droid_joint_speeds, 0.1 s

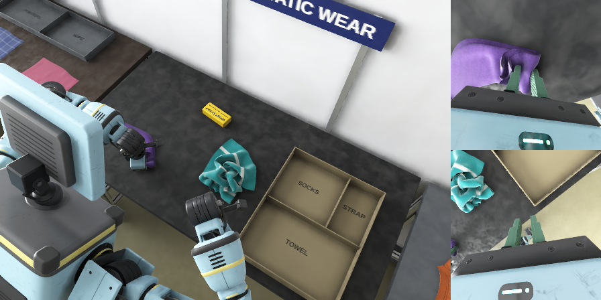R joints 154 85 -88 135 101 -108 76, 361 -389 193, 22 -12 -97, -45 -90 1, 20. L joints 127 17 -98 108 -96 88 40, 460 36 17, 13 9 -99, -77 -62 -16, 22. Torso joints 312. Base. Camera 75 -578 1184, 44 28 -85, 54 -84 0

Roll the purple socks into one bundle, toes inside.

[0.00, -0.01, 0.00, 0.00, 0.00, 0.00, 0.00, 0.82, 0.02, 0.03, -0.01, -0.02, -0.03, 0.01, -0.03, 0.89, 0.000, 0.000, 0.000, 0.00]
